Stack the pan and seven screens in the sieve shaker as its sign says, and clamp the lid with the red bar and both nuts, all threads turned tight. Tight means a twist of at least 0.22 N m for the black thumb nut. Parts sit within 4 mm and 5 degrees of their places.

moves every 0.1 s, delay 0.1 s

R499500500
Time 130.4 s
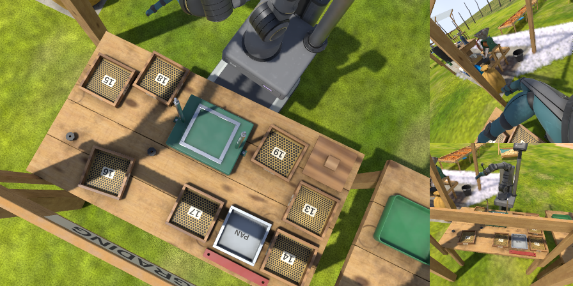C582 R463707374411544486506540592081t513490603i518589604m503590605e567695398

R499497500
R499491499e500491500
R499482499e500482500
R499473499e500474500
R499467500e499471500
R499467500e499471500
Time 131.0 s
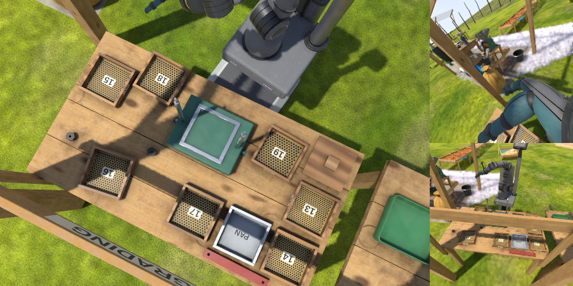C582 R463701374411544486506540592081t513490603i518589604m503590605e567689398

R499469500e499472500
R499472499e500473500
R499475499e500473500
R499482499e502475500
hold
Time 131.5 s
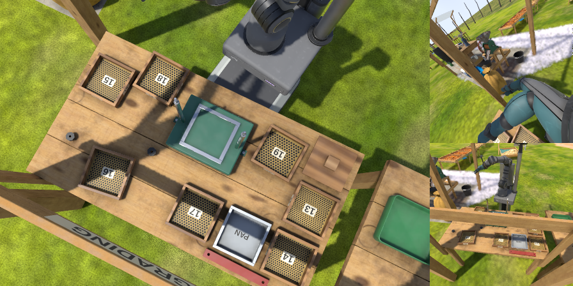C582 R464690374411544486506540592081t513490603i518589604m503590605e567680398

hold
R499499500
hold
hold
hold
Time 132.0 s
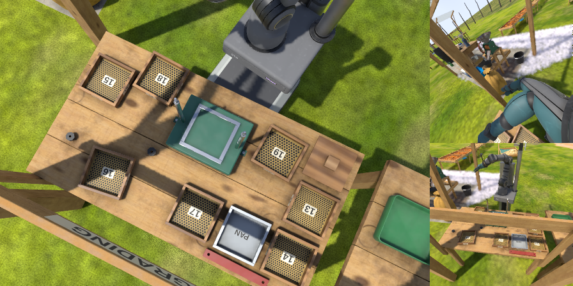C582 R464687374411544486506540592081t513490603i518589604m503590605e567676398

R499500500501498499500t500501501i500499501m500498500
R499500499501495498500t500507501i500493501m500493500
R500500498503491497500t500511501i500488501m500488500
R502501494504487496500t500514501i500490500m500488500
R506505487505483495500t500513500i500494499m500488500
R511509477506480494500t500512500i500493499m500488500
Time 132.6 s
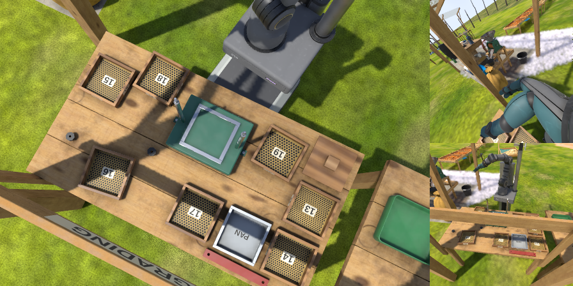C582 R464687373414547480499537593066t513500605i518577606m503579605e568676400

R518515465507478494500t500512500i500490500m500488500
R523519455508477494500t500513500i500489500m500488500
R527522448509477494500i500489500m500493500
R529523445509477494500t500503500i500495500m500495500
R529524443509477495500t500503500i500494500m500496500
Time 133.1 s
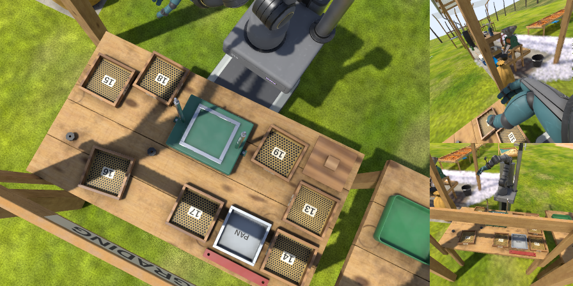C582 R472694359427556462474529592033t513518605i518564606m503562605e570678405

R529524443509478495500t501507498i500494499m500496499
R529525443509478496500t500501500i500497500m500498500
R530525443510478496500t500508498i500494498m500497499
R530525443510478497500t499498500i500501500m500501500
R529524444510478498500t500498500m500501500
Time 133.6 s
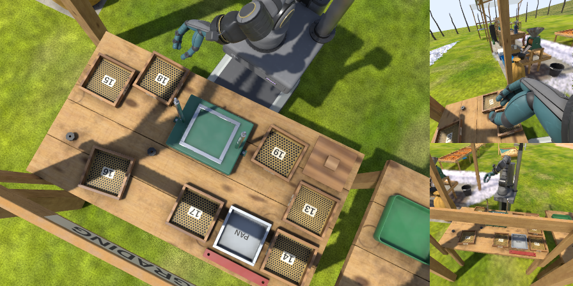C582 R484704335445566450448519583023t513522604i518557605m504558605e566677405

R527522446510478498500t500496501
R525520450510477499500
R522518456510477499500
R519516462510477500500
R516514467511478501500
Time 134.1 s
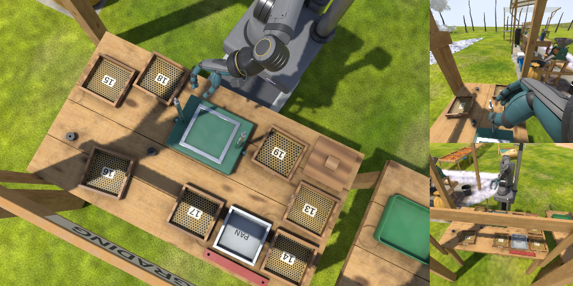C582 R496713314463575446425509565026t513520604i518558605m503559605e559674398

R514512470511478501500
R513511471511478502500
R513511471510478503500
R514512471510478504500
R514513471510478504500
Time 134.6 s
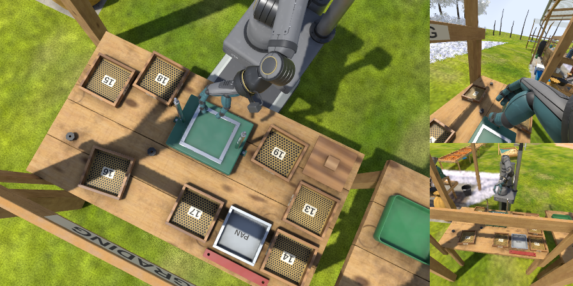C582 R503719301478583449408499539026t513520604i518558605m503559605e555672393

R515516470510478504500
R515520468509479505500
R516527465508480506500
R517535461508480506500
R519542458508480506500
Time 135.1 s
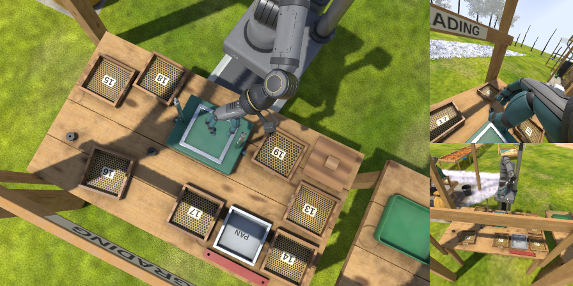C582 R510726289486589456401489510026t513520604i518558605m503559605e551672385

R520547457507481507500
R521550456506481507500
R521551456506481508500
R521552455505481508500
R521552456505481508500
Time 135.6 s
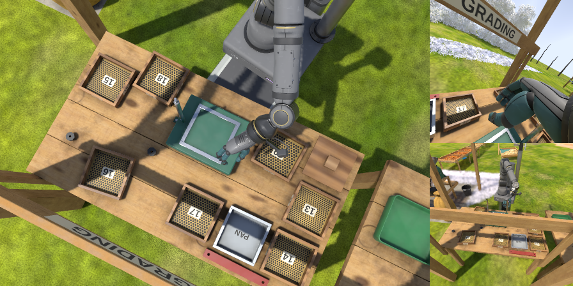C582 R519747269488592463405479478026t513520604i518558605m503559605e543677363

R521552456504482508500e488528449
R520552456504482509500
R520552456503482509500
R521552456502482509500
R521551456501482510500
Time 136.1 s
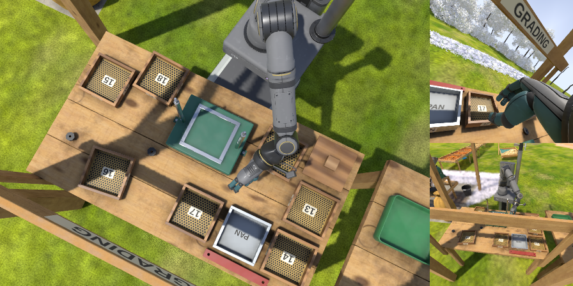C582 R527769251486593466417471453026t513520604i518558605m503559605e540690343

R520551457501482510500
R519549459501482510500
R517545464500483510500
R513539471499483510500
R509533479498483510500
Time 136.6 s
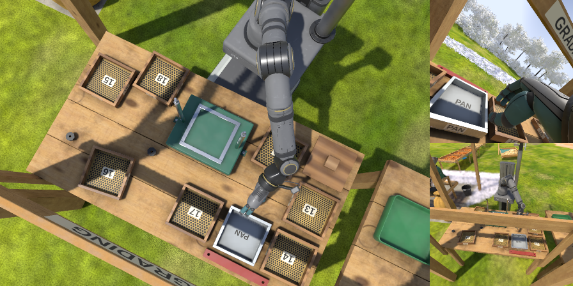C582 R535787235483592465433463435026t513520604i518558605m504559605e542705330

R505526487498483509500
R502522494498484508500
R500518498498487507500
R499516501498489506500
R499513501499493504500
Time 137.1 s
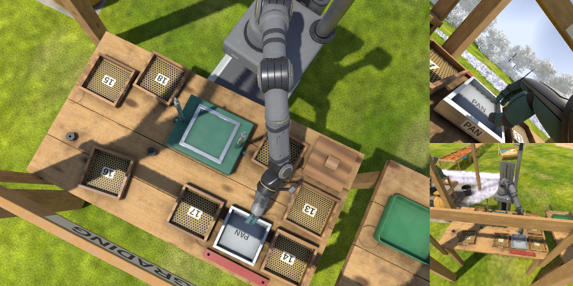C582 R538799229480589459455454423026t513520604i518558605m504559605e544715326

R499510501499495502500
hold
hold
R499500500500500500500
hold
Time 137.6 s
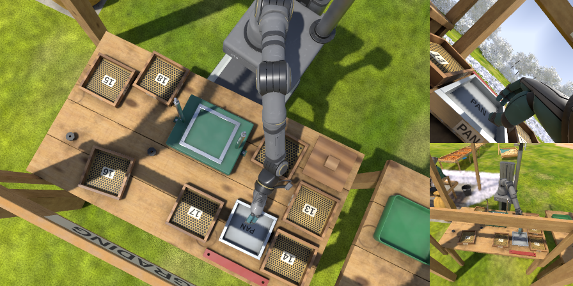C582 R538803230479587456462452421026t513520604i518558605m503559605e543717325

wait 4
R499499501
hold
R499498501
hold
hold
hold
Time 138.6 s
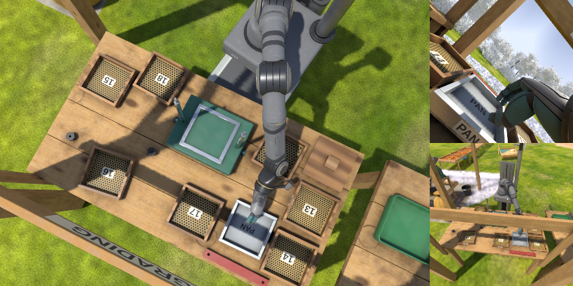C582 R537802230479588456462452421026t513520604i518558605m503559605e543717325

hold
B496506500
B490516500
B483529500
B477539501
B472547501
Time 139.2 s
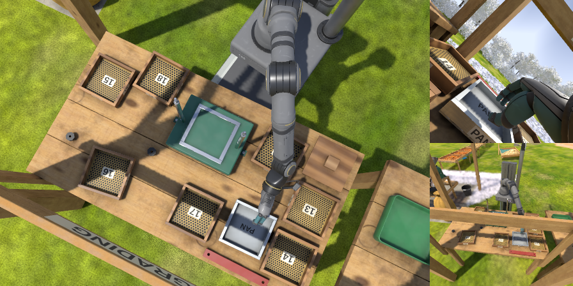C582 R549802229479588456462452421026t513520604i518558605m503559605e555717324

B468552501
B467555500
B467555501
B469552501
B472546501
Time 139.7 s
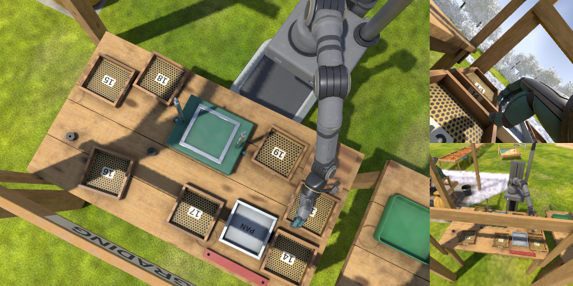C582 R580802226479588456463452421026t513520604i518558605m503559605e582717322

B478537500
B484527500
B491516500
hold
hold
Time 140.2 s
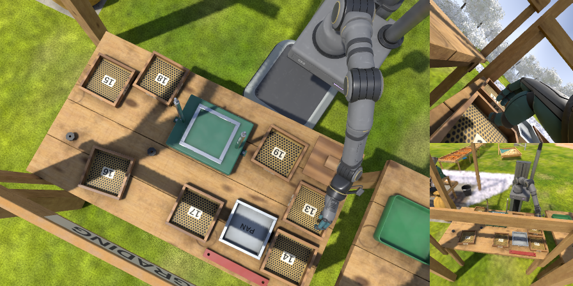C582 R597802225479587456463452421026t513520604i518558605m504559605e602717320

hold
R500500500
hold
hold
hold
R493499502
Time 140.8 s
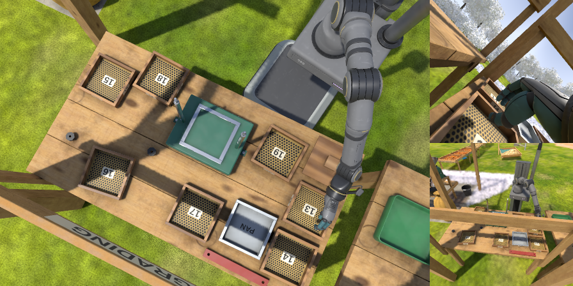C582 R597802225479588456463452421026t513520604i518558605m503559605e602717320

R485499503
R471498506
R459498508
R445498511
R436497512
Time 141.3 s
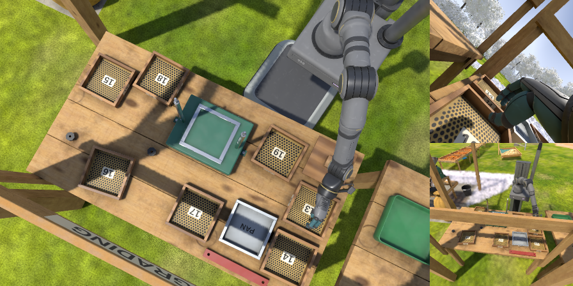C582 R585802227479587456463452421026t513520604i518558605m504559605e597715321

R430497513
R428497514
R429498514
R432498514
R441500512
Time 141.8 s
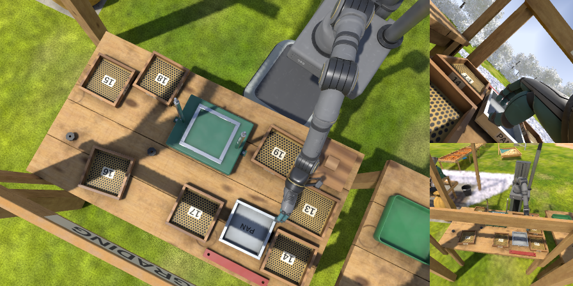C582 R557801232480588456463452421026t513520604i518558605m503559605e582714326

R452502509
R468504506
R480504504
hold
hold
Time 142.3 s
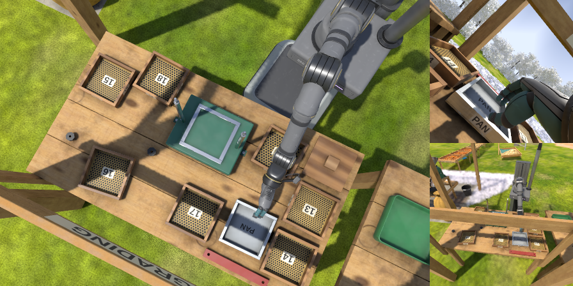C582 R544803235480588456463452421026t513520604i518558605m503559605e575717329

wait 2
R499503500501500500500
R499507500
R500514500
R500519500
R500522500
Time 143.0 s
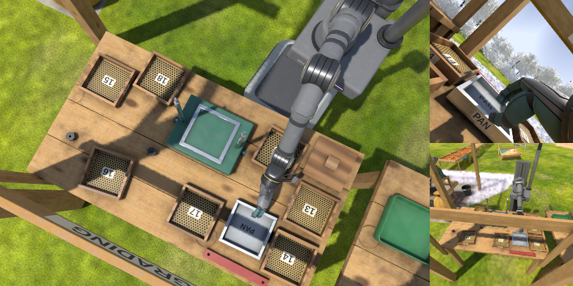C582 R543805235479588457463452420026t513520604i518558605m503559605e575719329

R500521500t500503500i500498500m500498500
R500517500t500505500i500496500m500496500
R500512501t500505500i500496500m500496500
R500507501t500505500i500496500m500496500
Rt500504500i500496500m500496500
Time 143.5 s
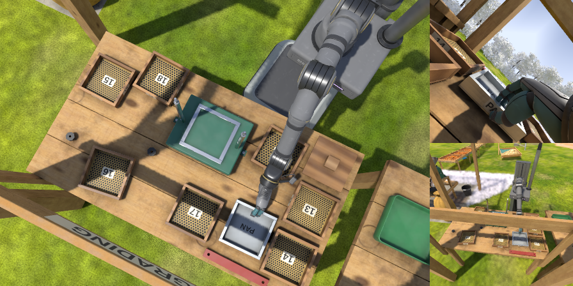C582 R544813235480588457463453420019t513524604i518555605m504556605e574725327

Rt500504500i500496500m500496500
Rt500504500i500496500m500496500
Rt500504500i500495500m500496500
Rt500499500i500497500m500497500
Rt500505498i500497499m500499499
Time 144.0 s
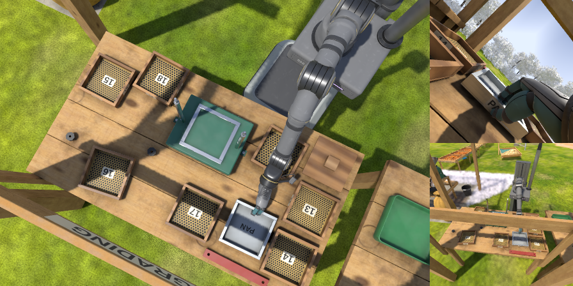C582 R544813235479588457463452420010t513528605i518550606m503551606e574726327

Rt501511496i500494497m500498498
Rt501516494i499491496m500496497
Rm500496498
R499497500m500495498
R499493500499500500500t502513496
R499486501498500501500
R499477503496500502500
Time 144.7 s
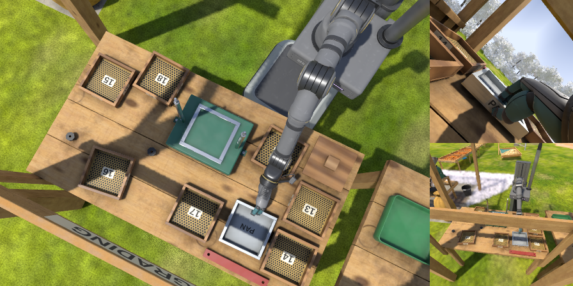C582 R544813235480588457463453420007t513530604i517550605m503551605e574725327

R497465506494500503500e495475510
R495455510493501503500
R492444516492501503500
R490438522493500503500
R487435527494500503500
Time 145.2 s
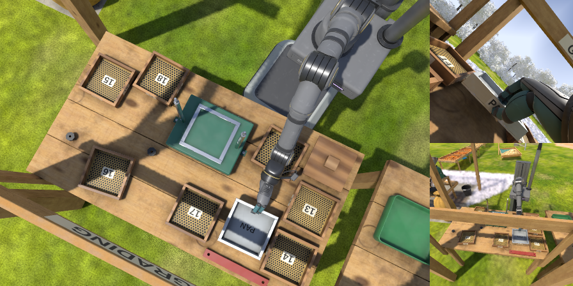C582 R542799237477584451464446424008t513530604i517551605m503551605e573715331

R484434532495500502500
R482435534
R482435535497500501500
R482435535
R482435536498500501500
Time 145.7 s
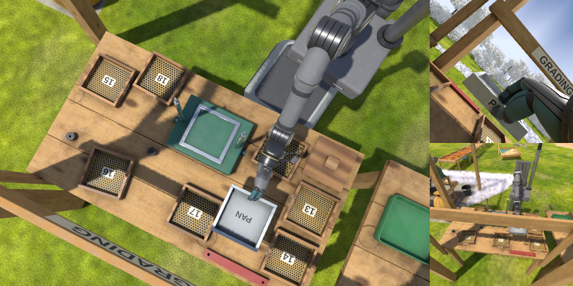C582 R536773249475581446465441427008t513530604i517551605m503551605e574694345

R481435536498500501500
R481435536498500501500
R482435535498500501500t501512495
R482435535498500501500
R483439535498501501500
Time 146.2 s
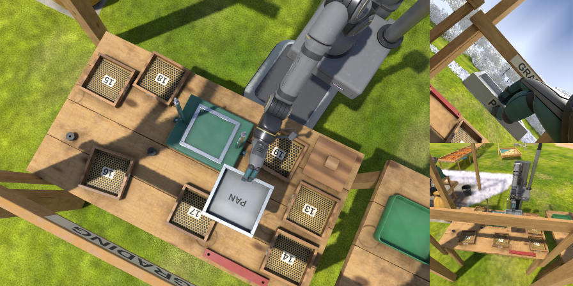C582 R529747264474579445466439429008t513530604i517551605m503551605e582680363

R483444537498501501500
R484452541
R483460546
R482469553499500501500
R479477559
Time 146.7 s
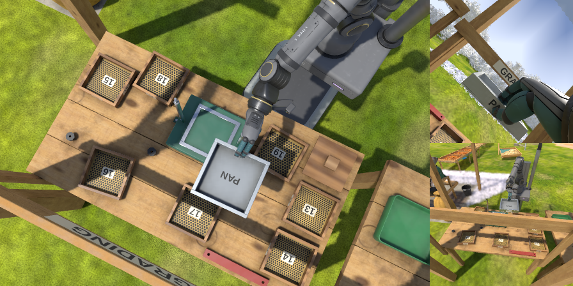C582 R522724281472578443466437430008t512530603i517551605m503551605e596673376

R477484564
R476488567
R477495564
R479504558t502512497i500490496m501494497
R483517547
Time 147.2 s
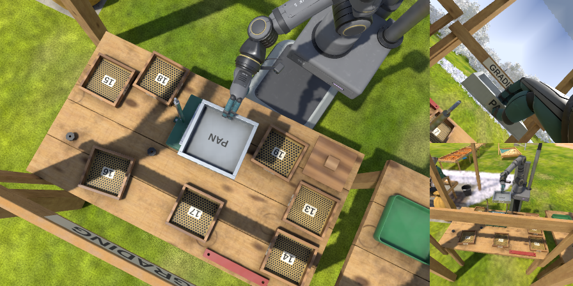C582 R514718304472577443467437430008t512530603i517551605m503551605e601672379

R486531536
R491545524
R495557513498500500500
R497566506
R499571502
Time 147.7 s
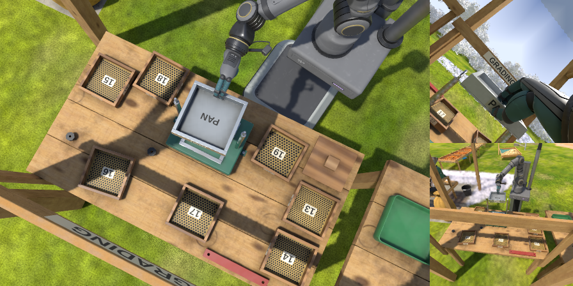C582 R509732319472577443466437430008t512530604i517550605m504551605e594673381

R500574501499501501500e450520503
R500574500499501501500
R501574500
R501573500
R501571500499500501500
